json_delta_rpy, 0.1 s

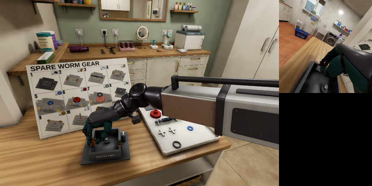R 293 641 907, -25 29 -93, -18 92 34, 11, tips 15 35 122, 23 61 123, 6 60 123, -8 28 65, -17 31 57. Base. Camera -37 476 1297, 87 3 -50, 6 -100 4

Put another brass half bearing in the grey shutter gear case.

{"arm": {"position": {"x": 0.5, "y": 1.3, "z": -1.5}, "grip": 0.00}}
